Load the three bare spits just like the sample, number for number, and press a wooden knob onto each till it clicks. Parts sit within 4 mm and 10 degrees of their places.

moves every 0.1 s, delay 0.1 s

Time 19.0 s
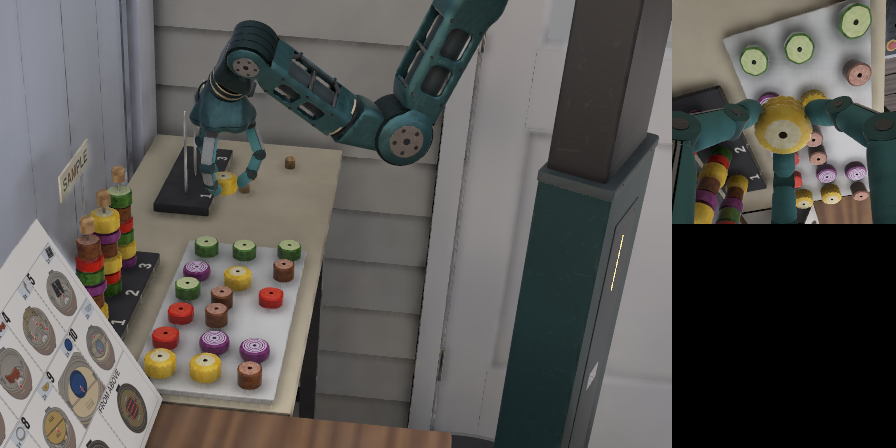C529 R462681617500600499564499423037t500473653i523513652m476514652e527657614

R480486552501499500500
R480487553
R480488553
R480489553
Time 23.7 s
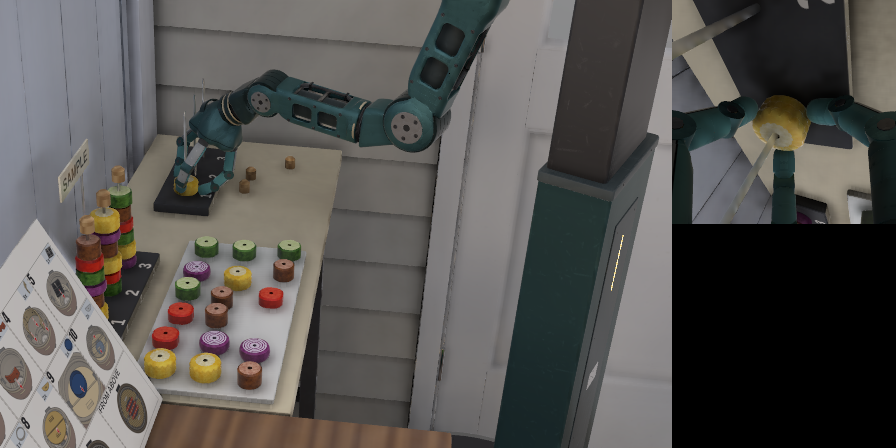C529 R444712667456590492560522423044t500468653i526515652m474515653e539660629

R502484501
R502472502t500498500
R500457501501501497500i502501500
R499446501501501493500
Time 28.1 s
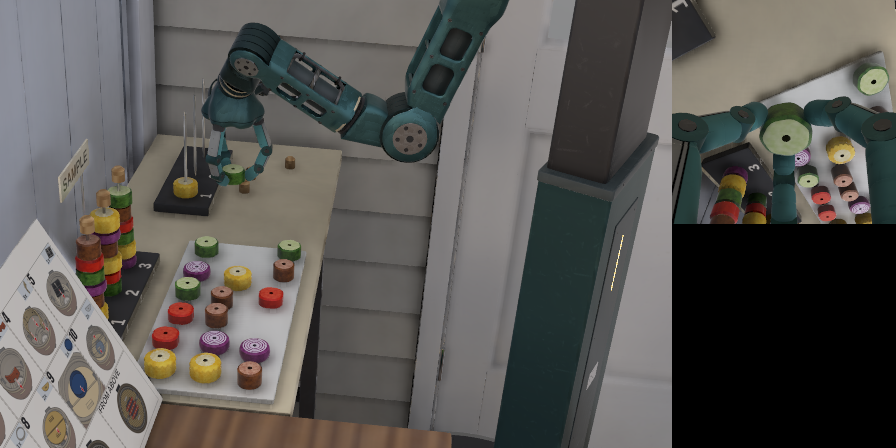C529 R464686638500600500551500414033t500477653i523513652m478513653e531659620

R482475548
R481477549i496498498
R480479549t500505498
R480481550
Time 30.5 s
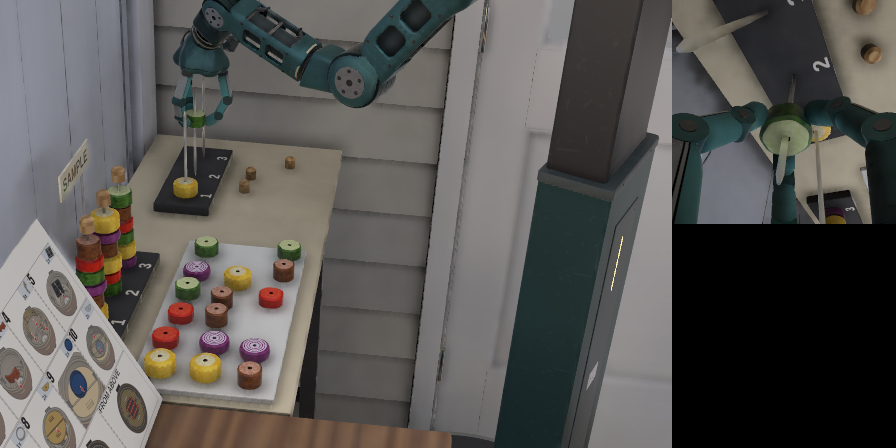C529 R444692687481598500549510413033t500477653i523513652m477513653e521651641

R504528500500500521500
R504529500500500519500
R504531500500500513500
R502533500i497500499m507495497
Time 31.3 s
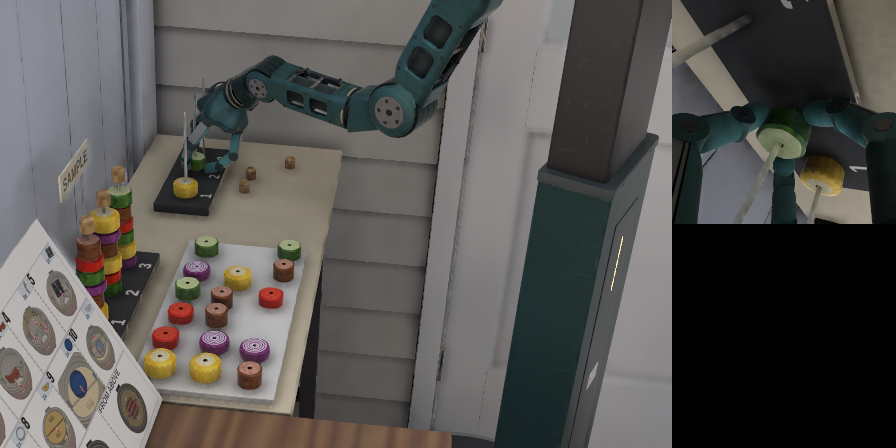C529 R445712687455589500544522413034t500477653i522513652m476514653e534658636

Ri497500499m507495497
Ri497500499m507495497
Rt500503499i498500500m505496498
R502501500t500501500i499500500m502499500
Rt500499500i501500500m499500500
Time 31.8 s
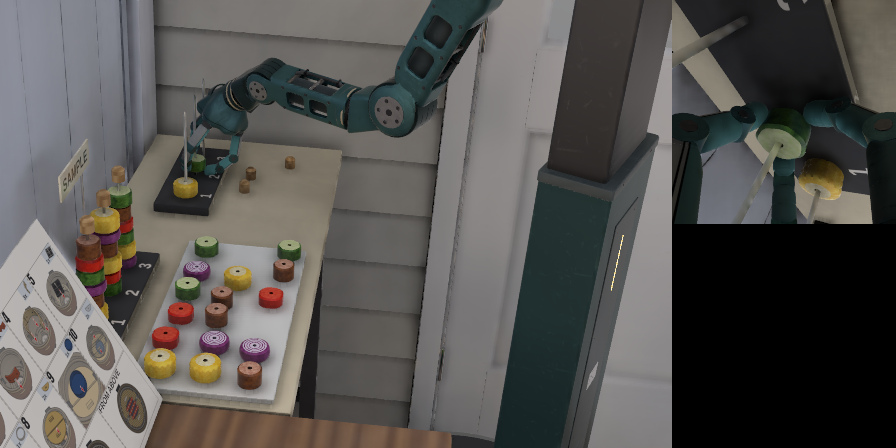C529 R445712687456590500545522413035t500477653i523513652m476514654e534658636

R502500500t500499500i501501500m499501500
R501498500t500498500i502501500m499501500
R501496499t500498500i503502500m498501500
R501494499t500493499i505503500m496502499
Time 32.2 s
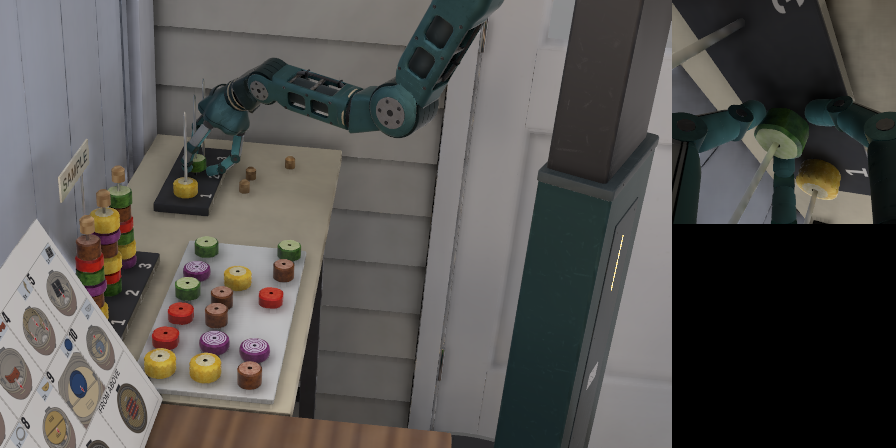C529 R446712687456590500545522413039t500474653i524514652m474515654e534658636

R502485499t500488499i510506500m492505498
R502474499m494504499
R501460500500499498500i505503501
R499450500500497495500i501500500
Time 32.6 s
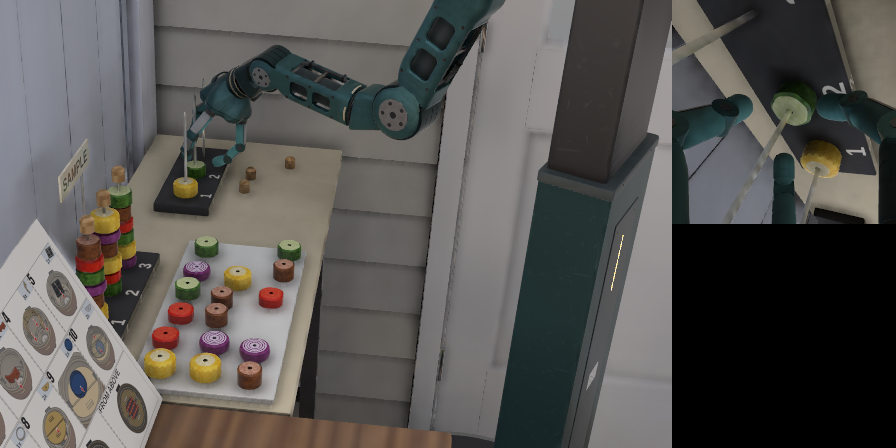C529 R446702687456590500545522413059t500463652i533519652m467519653e535658636

R498444500500495492500
R498443499500494490500
R499445493500493489500
R501449485501491489500
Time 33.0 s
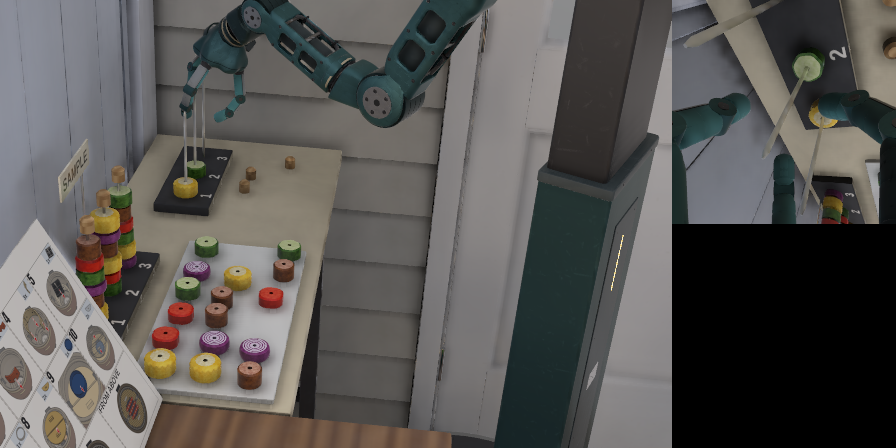C529 R446679686468595498554516417059t500462652i533519652m467519653e526653641

R505461470501490489500
R508474456501489489500
R511489448502488489500
R511498446502487489500
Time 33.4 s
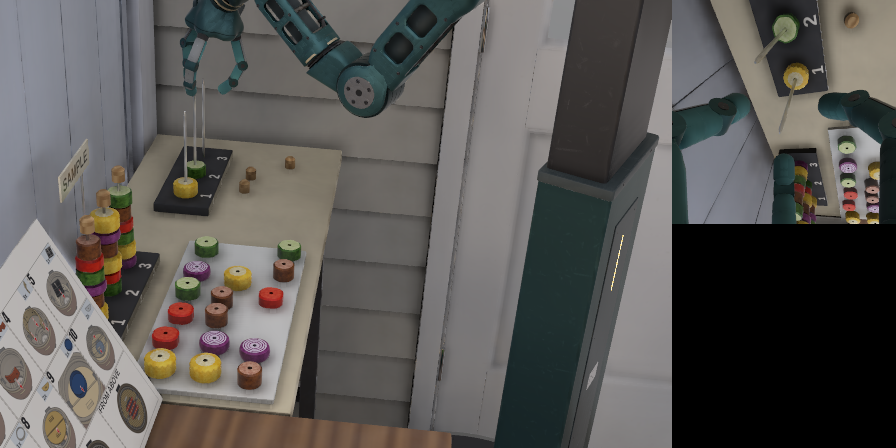C529 R450667670483599497568509427059t500462652i533519652m467519653e520651637

R511505445502487489500
R511508445503486490500
R512511446503485492500
R512514447502484494500
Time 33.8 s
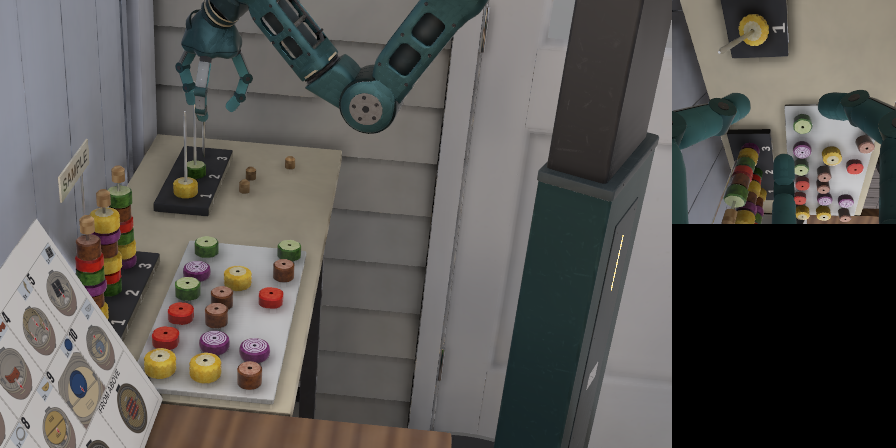C529 R456670647497600500582502443059t500462652i533519652m467519653e522654627

R512515448500484497500
R513516448499483499500
R513517448499483500500
R512519449500483500500
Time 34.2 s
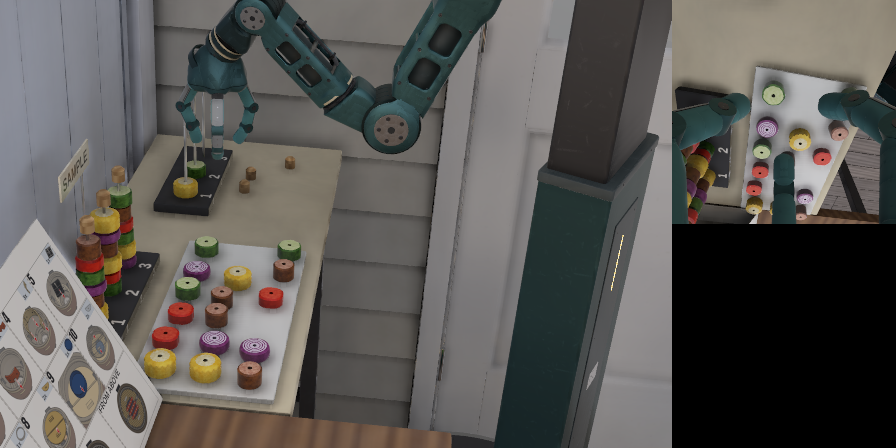C529 R461676625500600500593500464059t500462652i533519652m467519653e531658619

R512519449500483500500
R512520449499482500500
R512520449499483500500
R513521450499483500500
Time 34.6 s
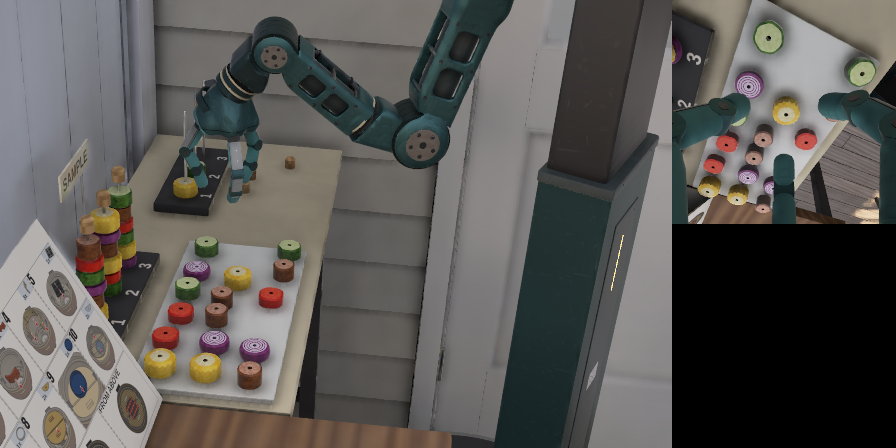C529 R467685604500600501599500489059t500462652i533519652m467519653e539661614

R513521450499483500500
R512521449499484500500
R512521449499485500500
R512521450499485500500
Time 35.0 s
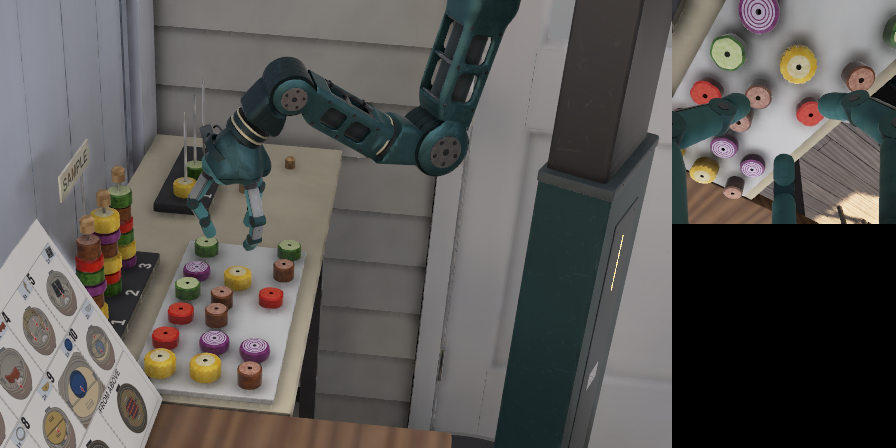C529 R472694583500600501599500512059t500462652i533519652m467519653e544662611

R512522450499486500500
R511522450499487500500
R511522451499488500500
R511521453499490500500
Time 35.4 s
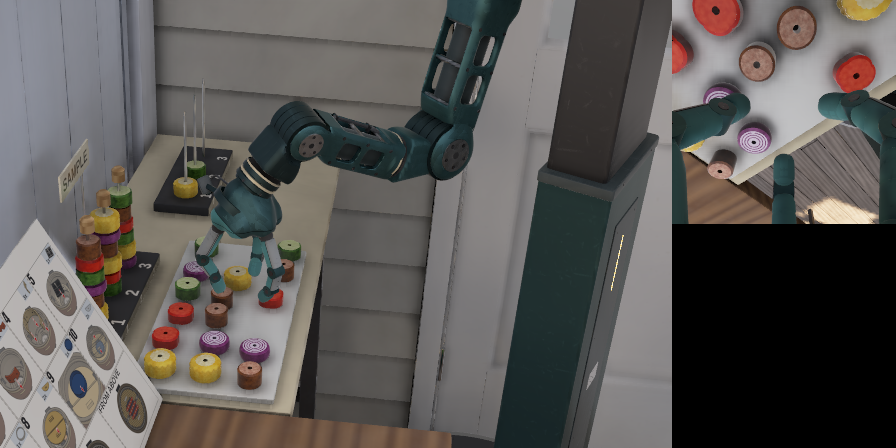C529 R478703562500600501595500531059t500462652i533519652m467519653e545661607

R510517462499492500500
R507512473499495500500
R504506486
hold
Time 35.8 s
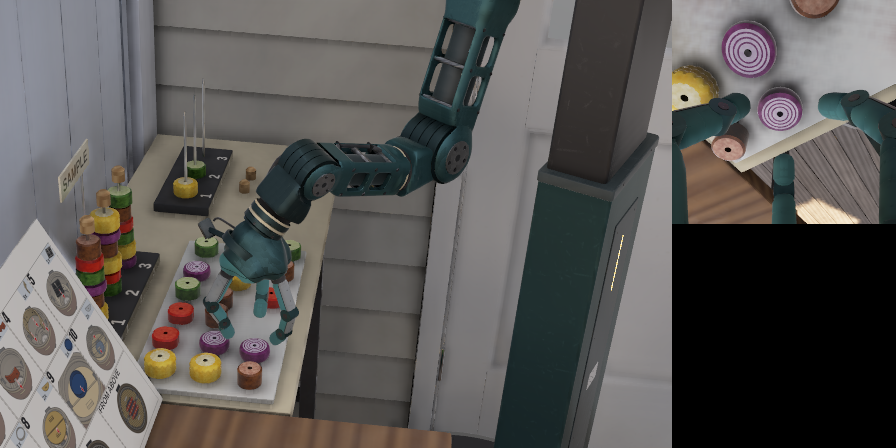C529 R481709550500600500592500539059t500462652i533519652m467519653e544660602

hold
R499500501500500500500
hold
hold
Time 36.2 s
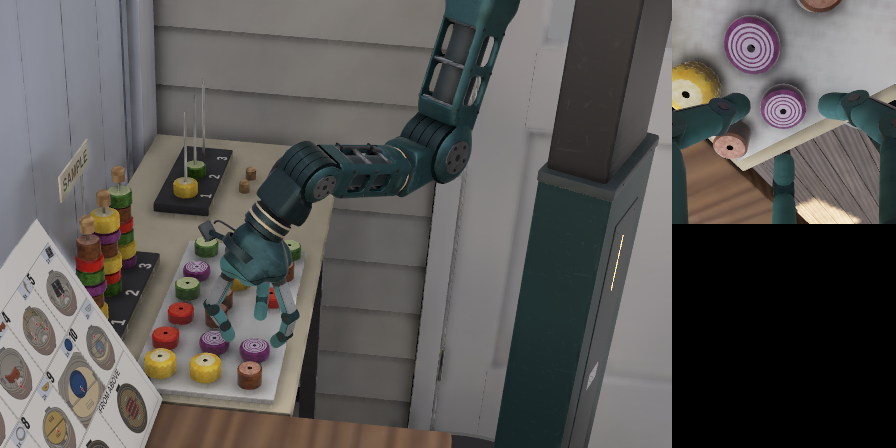C529 R481709550500600500592500539059t500462652i533519652m467519653e544660602

R500510500t500503500i498499500m503498500
R500520500t500505500i496498500m505497500
R500523500t500505500
R500517500t500505500i496498501m505497500
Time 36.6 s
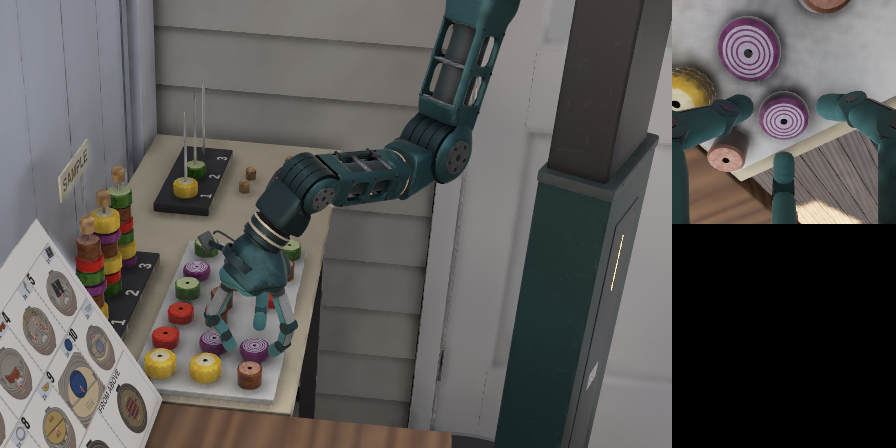C529 R481715550500600500592500539051t500467652i530517652m471517653e544660602

R500510500t500505500i497498501m505497500
Rt500505500i496498500m505497500
Rt500505500i495497500m505497500
Rt500505500i495497500m505497500
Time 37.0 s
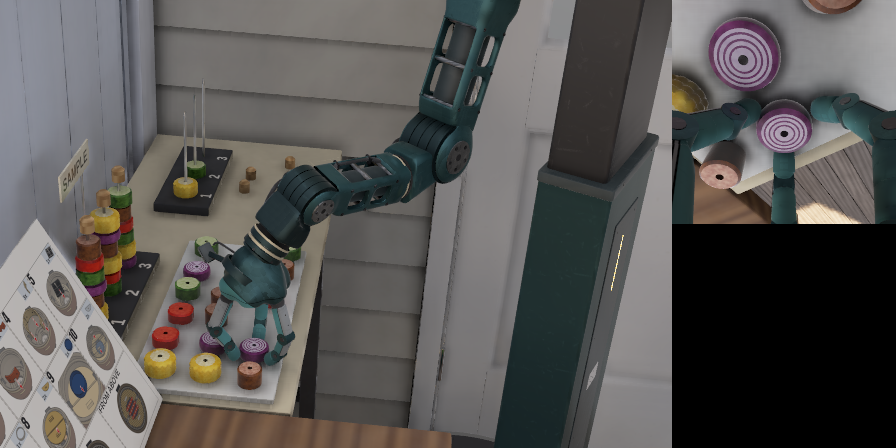C529 R481717550500600500592500539041t500472652i526515653m475514653e544660603

Rt500499500i496497500m501500500
Rt500502499i497498499m504498499
R500499501t500506498i493496497m508495497
R500489500t500507498
R499476502t500507498
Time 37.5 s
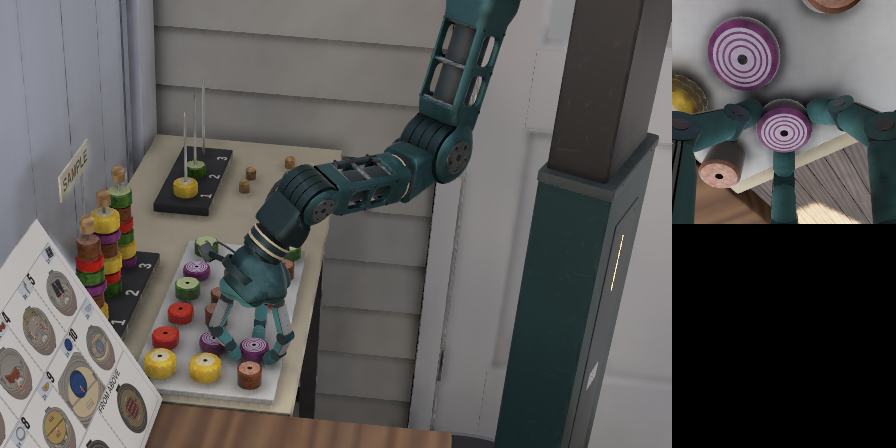C529 R481716550500600500592500539037t500473652i524514652m477513653e544661603

R498464511500504501500
R496458523500509500500
R493461535500513500500
R490467544500514500500
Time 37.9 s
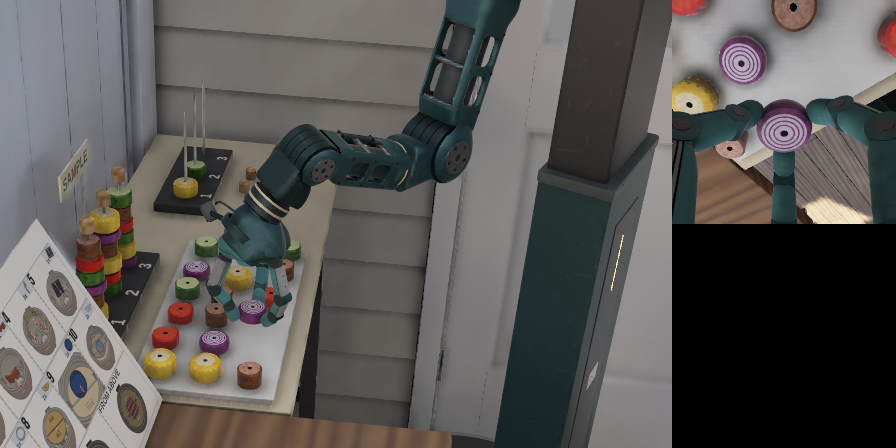C529 R479700558499600500596501529037t500474652i524514652m477513653e544661605

R490474550501515499500
R489478552501517499500
R489480553501518500500
R489481553500518500500
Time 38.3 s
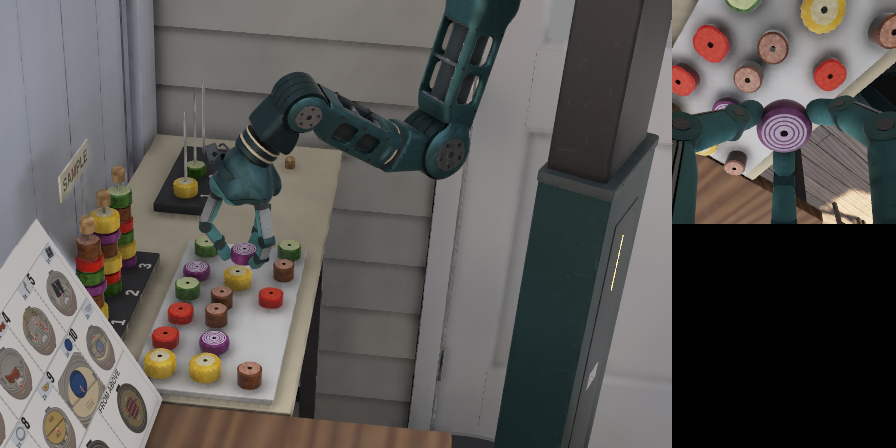C529 R474690579500600500600500505037t500474652i524514652m477513653e543661609

R489483554501519500500
R488485554501519500500
R488486553501519500500
R488486553501520500500
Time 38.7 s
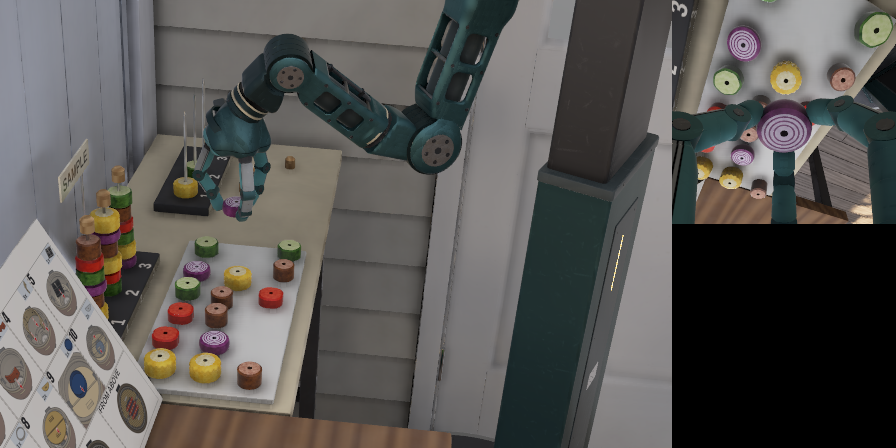C529 R469683601500600499598500478037t500474652i524514652m477513653e540661613

R489487553501520500500
R489488553501519500500
R489489553500519500500
R489489553500520500500i494496498m507495497
